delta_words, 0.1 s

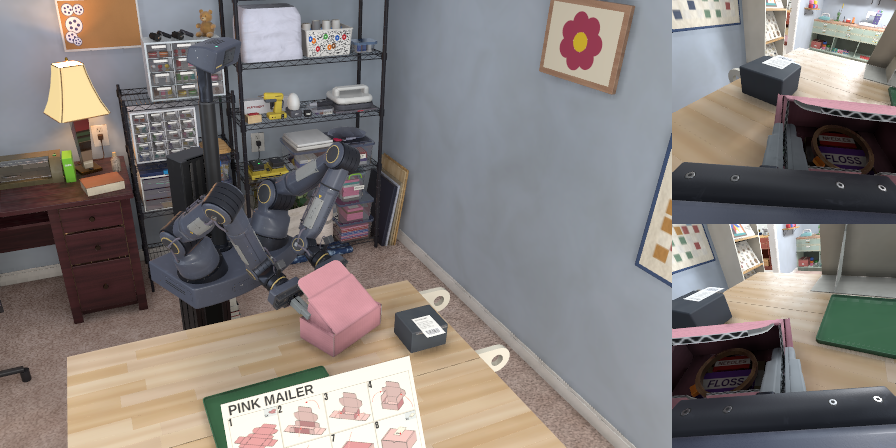R -73 1027 1415, 69 33 -64, -68 0 -73, 2. L 58 1027 1558, 70 33 -63, -67 -1 -75, 2. Base. Camera 1120, 0 46 89, 100 -1 0

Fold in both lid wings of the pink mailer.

R near 1 cw 1 open 16 L right 0 tipaway 0 open 16 B500500500
